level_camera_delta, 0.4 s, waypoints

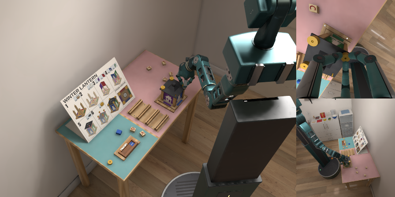R 234 1329 1187, -1 100 0, 80 1 -60, 19, tips 0 -18 151, 15 9 151, -15 9 151. Base. Camera 1469, 1 78 63, 100 -1 0

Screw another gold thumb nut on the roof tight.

R499500500501548501485t500516492i479487487m519489489 B500500500
